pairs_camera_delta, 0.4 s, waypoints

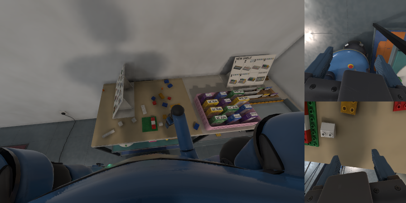R 148 177 789, -1 55 84, 90 -37 25, 70. L -459 615 889, 0 55 84, 6 -84 54, 94. Base. Camera 1681, 0 -54 -84

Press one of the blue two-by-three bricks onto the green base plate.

R: position x=+149 y=+2 z=+4 rotation rx=-4.6 ry=-7.2 rz=-18.4 | L: position x=+0 y=+0 z=+0 | base forward=+0 left=+0 turn_left=+0.0
